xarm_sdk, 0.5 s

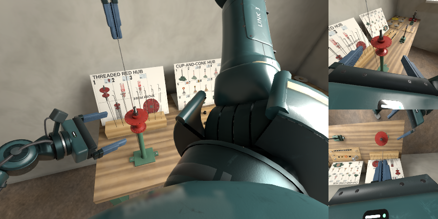R 405 -326 555, -3 1 -100, 51 86 0, 1. L 373 -209 314, -17 -92 -34, -94 25 -21, 110. Base. Head -55 43. Camera 76 -68 658, 42 -60 -68, -82 -57 0
right.set_servo_cartesian([405.5, -326.4, 554.5, -179.9, -1.6, 149.4])
right.set_gripper_position(10)
left.set_servo_cartesian([372.6, -209.2, 313.8, -148.4, -66.5, -134.5])
left.set_gripper_position(850)
base.move(0.0, 0.0, 0.0)
head.move(-55.3, 43.0)

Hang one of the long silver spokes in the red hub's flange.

right.set_servo_cartesian([404.1, -327.6, 473.4, -179.9, -1.6, 149.4])
right.set_gripper_position(3)
base.move(-0.1, -0.1, 0.0)
head.move(-55.2, 43.0)
